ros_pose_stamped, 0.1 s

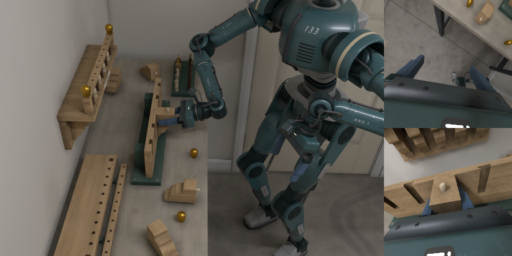R 562 -150 109, 84 -49 -25, -50 -87 0, 44. L 396 330 221, 35 -5 -93, -18 -98 -1, 110. Base. Camera 1068 970 1094, -38 -67 -64, -88 48 2
right_pose: {position: {x: 0.5620, y: -0.1495, z: 0.1089}, orientation: {x: 0.764, y: -0.205, z: 0.590, w: 0.160}}
right_gripper: {position: 0.0444}
left_pose: {position: {x: 0.3958, y: 0.3298, z: 0.2209}, orientation: {x: 0.979, y: -0.090, z: 0.181, w: 0.010}}
left_gripper: {position: 0.1100}
base: {forward: 0.0000, left: 0.0000, turn_left: 0.000}

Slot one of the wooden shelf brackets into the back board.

right_pose: {position: {x: 0.5620, y: -0.1495, z: 0.1069}, orientation: {x: 0.764, y: -0.205, z: 0.591, w: 0.160}}
right_gripper: {position: 0.0344}
left_pose: {position: {x: 0.3962, y: 0.3298, z: 0.2205}, orientation: {x: 0.979, y: -0.090, z: 0.180, w: 0.011}}
base: {forward: -0.0002, left: -0.0001, turn_left: 0.000}
